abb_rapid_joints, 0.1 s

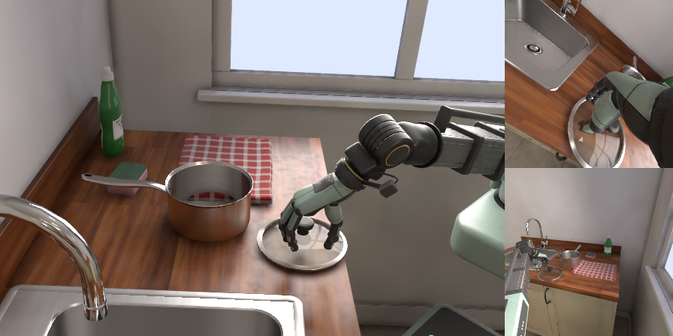R joints -78 107 87 87 -18 -75 30, 221 630 57, 0 -1 -100, 67 75 0, 47, tips 15 16 124, 21 77 126, 4 78 125, -12 79 122. Torso joints 493. Camera -269 1289 662, 61 -62 -49, -69 -72 4
MoveAbsJ [-78.5,107.0,86.8,86.8,-18.3,-74.9,29.9], vmax, fine, tool0;
g_MoveTo 47.1;
Set_thumb [15.1,15.7,124.4];
Set_index [20.9,77.5,125.5];
Set_middle [4.2,78.2,125.2];
Set_ring [-12.3,79.4,121.7];
Set_torso [493.3];

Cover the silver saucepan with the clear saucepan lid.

g_MoveTo 49.6;
Set_thumb [15.2,14.1,124.3];
Set_index [20.9,78.5,125.7];
Set_middle [4.2,79.2,125.2];
Set_ring [-12.4,79.2,121.6];
